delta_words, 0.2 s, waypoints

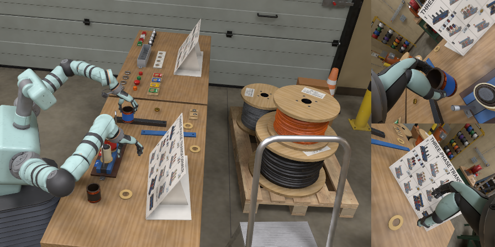R -172 1032 1225, -1 100 0, 94 0 35, 68, tips 13 -1 105, 18 79 106, 3 80 105. L -230 1083 1622, 0 100 0, -100 0 2, 51, tips 13 -9 105, 18 -74 106, 3 -72 106. Base. Camera 2085, 3 58 82, 100 -6 0

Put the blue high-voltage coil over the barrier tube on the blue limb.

R left 1 tipaway 0 close 1t500500500i500500500m500500500 L left 11 up 17 near 47 ccw 1 close 15t499483498i499510500m500508499
